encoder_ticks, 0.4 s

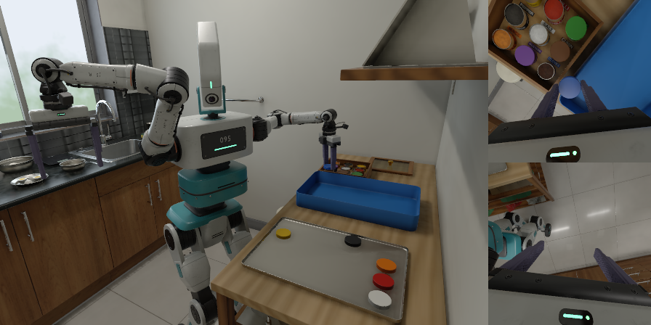R joints 136 -4 65 106 38 97 63, 138 -507 359, 0 0 -100, 0 -100 0, 128. L joints 95 125 -86 112 -93 96 -125, 184 611 109, 4 6 -100, 93 -37 1, 56. Torso joints 331. Base. Camera 1034 -586 614, -76 57 -32, 61 79 -3
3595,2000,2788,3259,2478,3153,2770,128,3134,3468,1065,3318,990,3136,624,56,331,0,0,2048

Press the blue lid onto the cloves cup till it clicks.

3594,2000,2789,3262,2479,3150,2769,128,3129,3497,1070,3189,974,3128,452,46,333,0,0,2048
